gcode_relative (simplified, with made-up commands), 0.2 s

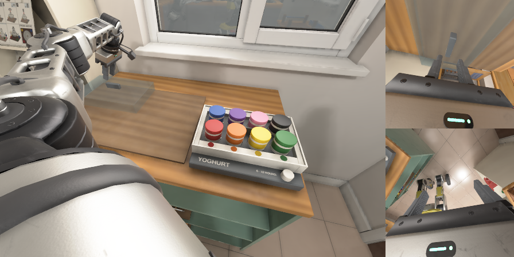R 310 -290 285, 0 0 -100, 0 -100 0, 110. L 284 790 128, -23 35 -91, -84 -55 1, 36. Base. Head 46 45. Camera 97 58 445, 49 50 -71, 72 -70 0

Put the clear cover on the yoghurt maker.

T2 G91 G1 X-1.3 Y4.4 Z-9.2 A0.1 B0.0 C-0.8 S36.0
